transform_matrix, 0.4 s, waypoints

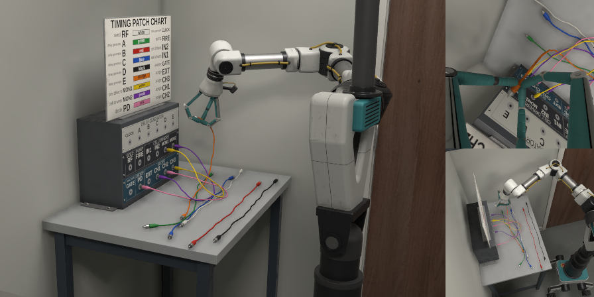R 689 -399 197, 36 -11 -93, -25 94 -21, 5, tips 0 -10 164, 4 6 165, -5 8 165. Base. Camera -414 1269 656, 50 -83 -26, -85 -52 2
matrix: -0.898 -0.252 0.360 0.689 -0.310 0.944 -0.111 -0.399 -0.312 -0.211 -0.926 0.197; gripper: 0.005; thumb: 0.000 -0.010 0.164; index: 0.004 0.006 0.165; middle: -0.005 0.008 0.165
base: 0.000 0.000 0.000

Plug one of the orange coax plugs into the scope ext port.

matrix: -0.816 -0.407 0.411 0.727 -0.468 0.882 -0.055 -0.369 -0.340 -0.237 -0.910 0.177; gripper: 0.006; thumb: 0.000 0.006 0.155; index: -0.010 -0.007 0.152; middle: 0.010 -0.006 0.153
